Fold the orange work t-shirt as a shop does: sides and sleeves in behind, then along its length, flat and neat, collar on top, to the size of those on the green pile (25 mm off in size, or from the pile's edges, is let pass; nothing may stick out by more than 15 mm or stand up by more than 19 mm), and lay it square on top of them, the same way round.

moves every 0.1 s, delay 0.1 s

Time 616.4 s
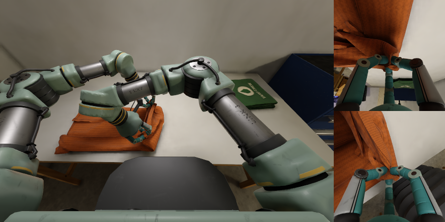C549 R475607312537592514552493415006t500487644i509504643m491504642e521543318 L476607359538593497454522586004t500510643i510495643m493495643e402552314 E500548

hold
hold
hold
B500504500
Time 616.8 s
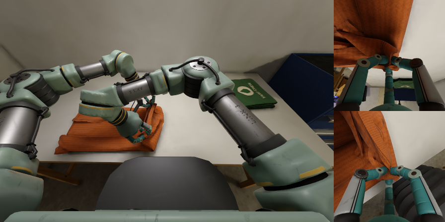C549 R475607312537592514552493415006t500487644i509504643m491504642e521543318 L476607359537593497454521586004t500510643i510495643m493495643e401552314 E500548

B500514500
R500499499 B499528500
B499540500
B499550501
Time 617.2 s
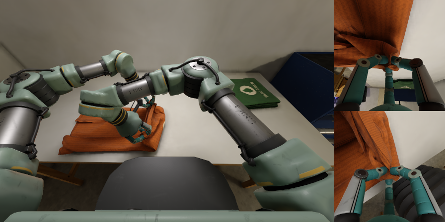C549 R474607312536592514552493415006t500487644i509504643m491504642e520543318 L475607359537593497454521586004t500510643i510495643m493495643e401552313 E500548

B499556501
L500499499 B499558501
B499555500
B499550500
